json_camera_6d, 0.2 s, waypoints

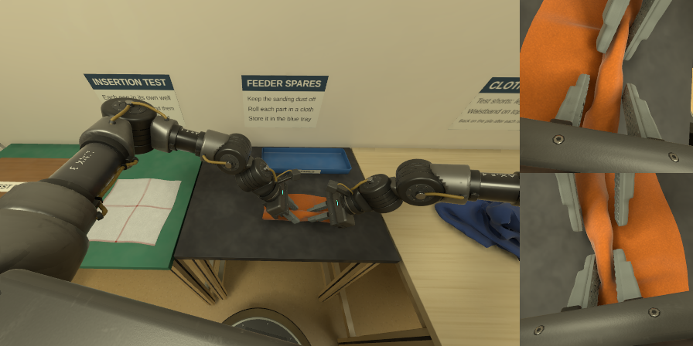R 166 133 614, -62 40 68, 5 -84 54, 18. L 110 129 617, 61 59 53, -6 69 -72, 38. Camera 574, 0 -67 -74
{"right": {"position": [0.166, 0.133, 0.614], "rotation": [-0.785, -0.368, -0.499, 0.049, -0.839, 0.541], "gripper": 0.018}, "left": {"position": [0.110, 0.129, 0.617], "rotation": [0.790, -0.410, -0.456, -0.055, 0.693, -0.719], "gripper": 0.038}}

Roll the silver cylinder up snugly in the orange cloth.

{"right": {"position": [0.167, 0.132, 0.615], "rotation": [-0.779, -0.537, -0.323, 0.047, -0.564, 0.825], "gripper": 0.012}, "left": {"position": [0.111, 0.130, 0.616], "rotation": [0.774, -0.204, -0.599, -0.051, 0.923, -0.380], "gripper": 0.038}}
